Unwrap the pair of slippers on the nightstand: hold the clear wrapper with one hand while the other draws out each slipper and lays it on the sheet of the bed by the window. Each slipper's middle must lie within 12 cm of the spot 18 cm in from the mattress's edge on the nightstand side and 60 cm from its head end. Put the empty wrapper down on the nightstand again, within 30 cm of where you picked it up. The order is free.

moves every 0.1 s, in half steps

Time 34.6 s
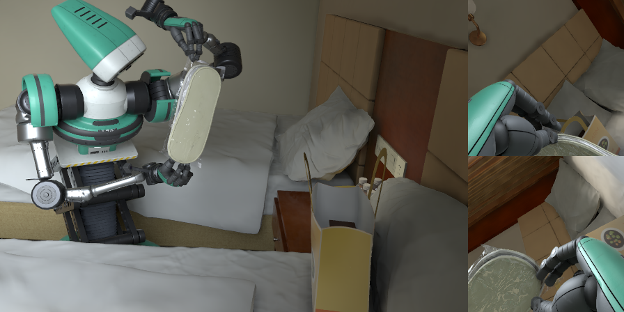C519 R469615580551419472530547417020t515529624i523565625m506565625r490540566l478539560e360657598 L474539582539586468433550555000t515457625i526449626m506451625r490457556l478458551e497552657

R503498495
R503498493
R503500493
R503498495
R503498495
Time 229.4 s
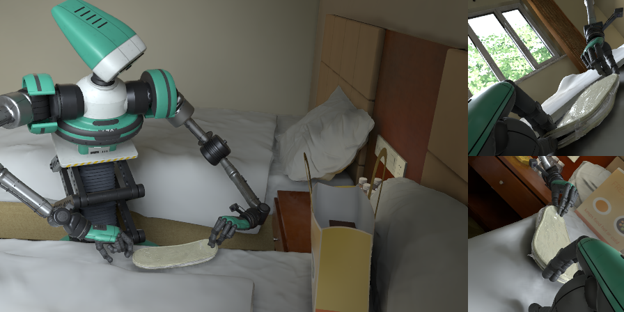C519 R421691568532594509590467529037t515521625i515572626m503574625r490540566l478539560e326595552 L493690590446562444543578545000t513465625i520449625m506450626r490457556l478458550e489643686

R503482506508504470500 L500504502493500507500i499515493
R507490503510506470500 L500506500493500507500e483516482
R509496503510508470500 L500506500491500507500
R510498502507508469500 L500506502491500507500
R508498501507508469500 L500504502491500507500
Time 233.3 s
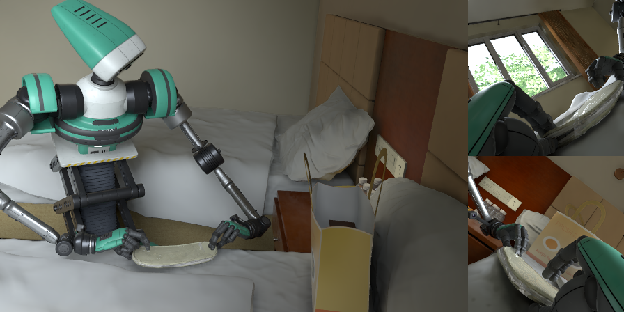C519 R437690572575564513563423512037t515521625i515572626m503574625r490540566l478539560e324624562 L493692590439547436532588534000t513465625i520449625m506450627r490457556l478458550e484648675

hold
hold
Rt500506501i502497501m500497501
Rt500505501i502496500m500496500
Rt500506500i502495499m500496500
Rt501508500i502494499m500495499
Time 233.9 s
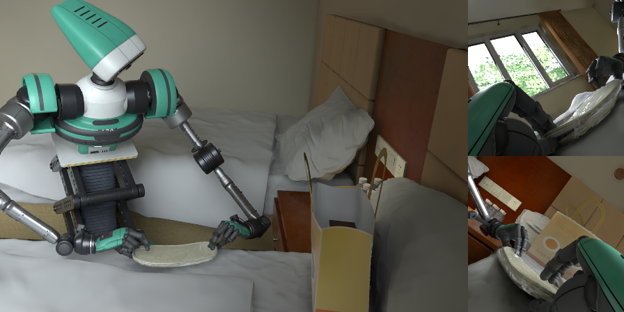C519 R438690572575564513563423512027t515527625i517567625m503570626r490540566l478539560e324624562 L493692590439547436532588534000t513465625i520449625m506450627r490457556l478458550e484648675

Rt501508500m500495499
Rt501508499i502497500m500495499
Rt501509499i501496500m500496499
Rm500496499
Ri501495499m500496499
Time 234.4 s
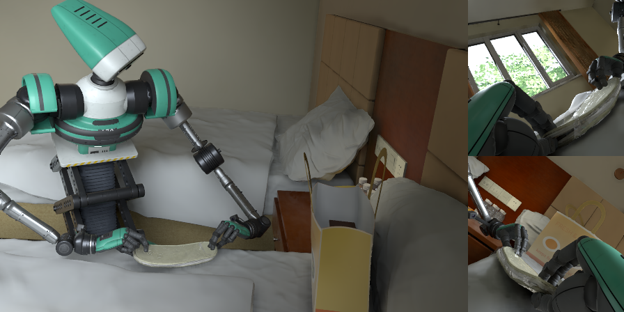C519 R438690572575564513563423512013t516535626i520563626m503564625r490540566l478539560e324624562 L493692590439547436532588534000t513465625i520449625m506450627r490457556l478458550e484648675

Rt500504499i501494498m501496499
Rm501496499
Ri501495499m500496499
Rm500496499
R498500500m500496499 L500498500
R494500499i500495499m500496499 L500496500
R490500498m500495499 L500492500
R490500498 L500490500
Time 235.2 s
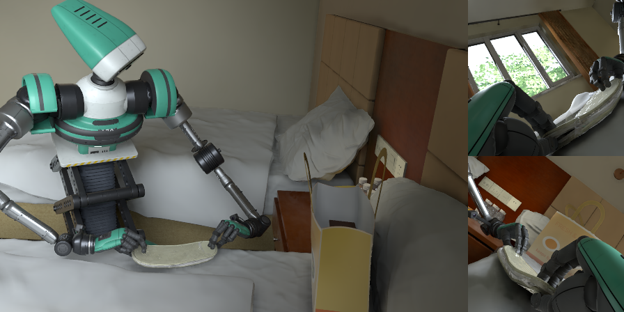C519 R436690572575564513563423512012t516534626i521561625m504561625r490540566l478539560e323624562 L493691590439547437532588534000t513464625i520449625m506450627r490457556l478458550e484648676

R487500496i500494498m501495498 L500488500
R485498496m501495498 L500490500
R483498495 L500492500
R483500495m500495498 L502492502
R485500494m500495498 L504492501
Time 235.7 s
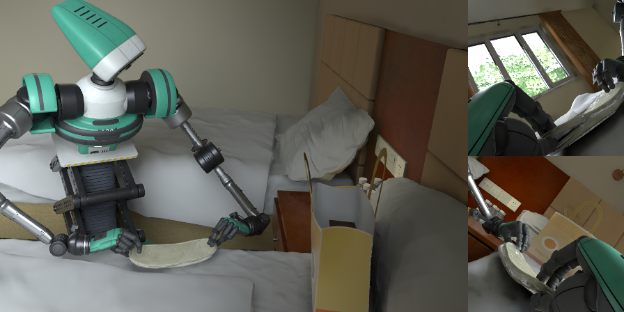C519 R433690571576564513563423512011t517533626i522560625m504559624r490540566l478539560e321623562 L493689590439547437532588534000t513464625i520449626m506450627r490457556l478458550e484648678

R485500496 L504492501
Rm500495498
hold
Rm500495498
hold
Rt500498499i499503500m500504501
Rm501503500
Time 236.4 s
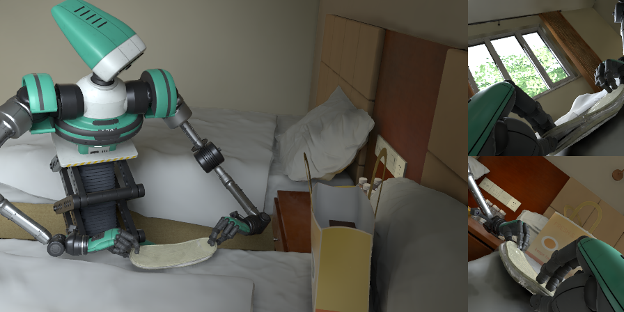C519 R432690571576564513563423512014t516532626i521561625m504560624r490540566l478539560e320622562 L493689590439547437532588534000t513464625i520449625m506450627r490457556l478458550e484648678

Rt500498499m501503500
Rt500495500i500503500m500503500
Rt499494500m500503500
Rt499494500i500503500m500504500
Rt499494499i500504500m500504500
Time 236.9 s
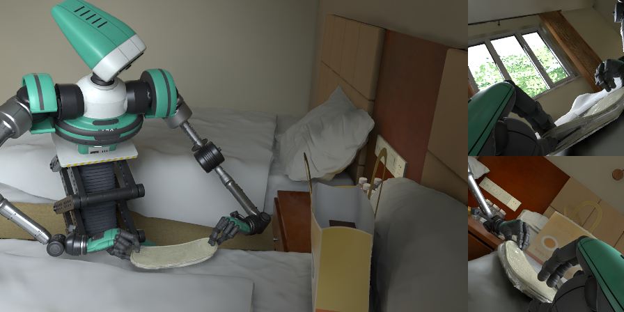C519 R432690571575564513563423512025t516525625i521565625m505565624r490540566l478539560e320622562 L493689590439547436532588534000t513464625i520449625m506450627r490457556l478458550e484648678

Rt499495499i500504500m500504501
Rt499497499i500504500m500504501
Rt500499500i500505501m500504501
Rm500504500
hold
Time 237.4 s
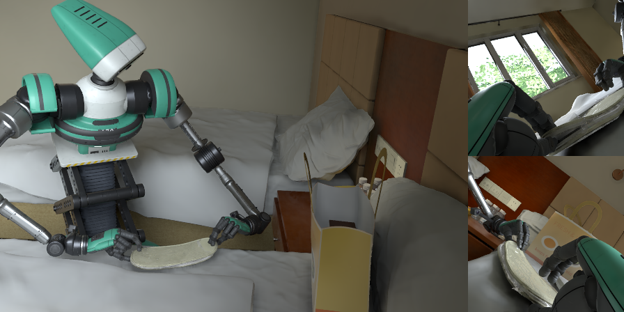C519 R432690571575564513563423512036t515521624i521572626m504571625r490540566l478539560e320622562 L493689590439547436532588534000t513464625i520449625m506450627r490457556l478458550e484648678

Ri500501500
hold
R496500501 L500502500
R492498501 L500506500
R490496500 L500508500
R490494500 L498510500
R494492499 L498510500
